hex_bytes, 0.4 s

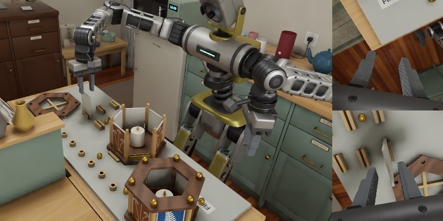R -258 590 1082, 0 100 0, -77 0 -64, 32. L 265 504 672, -1 100 0, -2 0 100, 38. Base. Camera 735, 4 52 85, 100 -8 0

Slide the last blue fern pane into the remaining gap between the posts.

7D980880B7F280B7DAB56800800800800800800A85800800800
